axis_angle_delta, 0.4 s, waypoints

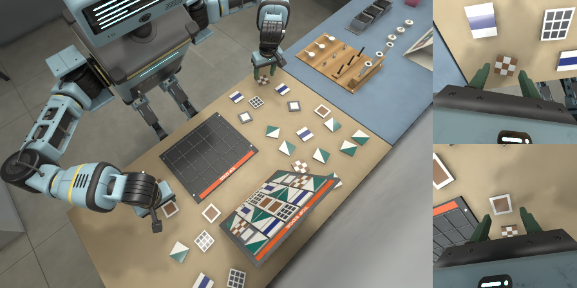R 558 -294 54, 0 0 -100, -11 -99 0, 62. L 392 351 42, 1 1 -100, -40 -92 -1, 62. Base. Camera 800 -210 774, -36 24 -90, 65 75 -7

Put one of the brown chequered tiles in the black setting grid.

right position: 0.6 0.2 -1.2; rotation: 0.01 -1.00 0.05 0.5
left position: 0.0 0.0 0.0; rotation: -0.45 -0.23 0.86 0.1
base: 0.0 0.0 0.0
